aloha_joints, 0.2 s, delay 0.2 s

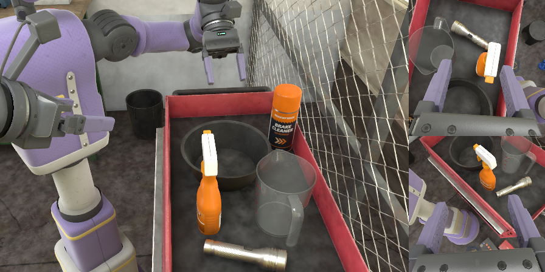R joints 93 37 -55 75 -46 94 -49, 354 -55 1424, -22 82 -53, 97 26 0, 68. L joints -10 70 52 130 -82 88 0, 290 271 1337, 63 -34 -70, -51 -86 -4, 55. Torso joints 587. Camera 761 -198 1699, -60 52 -61, 66 76 0
[-0.173, 1.225, 0.915, 2.267, -1.433, 1.533, 0.007, 0.81, 1.630, 0.642, -0.960, 1.311, -0.805, 1.634, -0.862, 1.00, 0.587]

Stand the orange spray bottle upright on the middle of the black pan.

[-0.316, 1.258, 0.626, 2.381, -1.609, 1.305, 0.031, 0.81, 1.626, 0.643, -0.960, 1.314, -0.805, 1.631, -0.863, 1.00, 0.589]
